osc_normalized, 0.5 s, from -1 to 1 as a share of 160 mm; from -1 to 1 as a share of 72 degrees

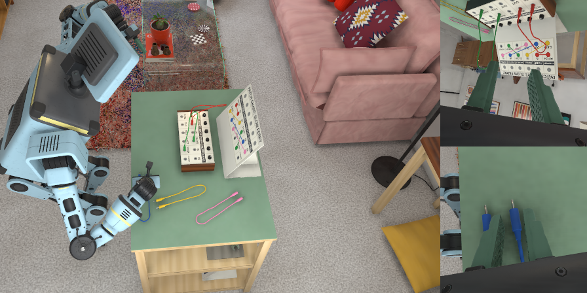R 381 -176 773, -1 72 -70, 100 2 1, 23. L 374 293 1067, 58 -57 -58, 70 71 0, 34. Base. Camera 464 -1159 2350, 13 58 -81, 99 -11 8

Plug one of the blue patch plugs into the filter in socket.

[0.001, 0.000, -0.055, -0.001, 0.001, -0.003, 0.59, 0.000, 0.000, 0.000, 0.000, 0.000, 0.000, 0.39, 0.000, 0.000, 0.000]
